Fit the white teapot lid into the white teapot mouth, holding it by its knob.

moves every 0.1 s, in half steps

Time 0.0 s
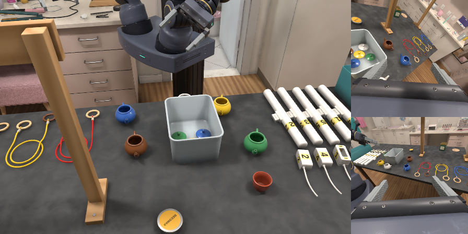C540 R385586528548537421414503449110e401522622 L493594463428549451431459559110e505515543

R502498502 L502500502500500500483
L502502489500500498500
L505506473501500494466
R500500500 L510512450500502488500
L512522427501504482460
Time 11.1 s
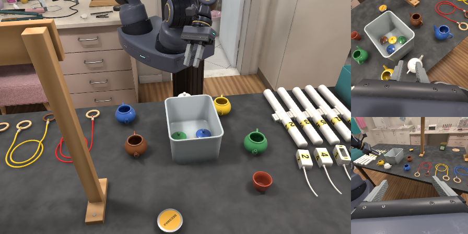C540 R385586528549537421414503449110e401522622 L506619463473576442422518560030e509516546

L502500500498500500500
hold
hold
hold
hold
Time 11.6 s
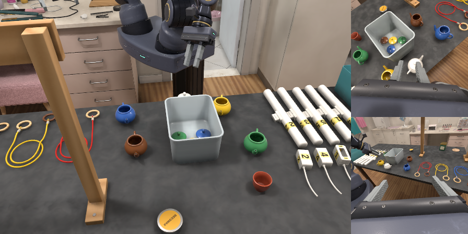C540 R385586528549537421414503449110e401522622 L507620463472576441422518560030e509516546

hold
hold
L500500500
hold
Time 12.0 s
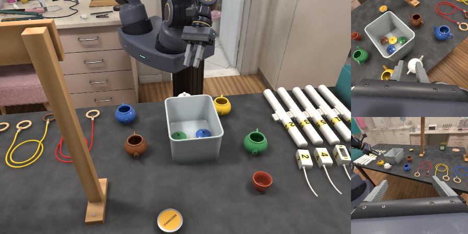C540 R385586528548537421414503449110e401522622 L506620462472576441422518560030e510516546

hold
hold
hold
hold
hold
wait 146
done
